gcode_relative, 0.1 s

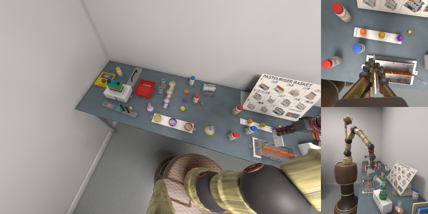R 449 -418 198, 11 1 -99, 18 -98 1, 2. Base. Camera 37 206 896, 45 15 -88, 30 -95 0

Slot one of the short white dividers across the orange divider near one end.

G91 G1 X-12.2 Y-13.9 Z-9.3 A0.3 B0.2 C-2.8 S0.0
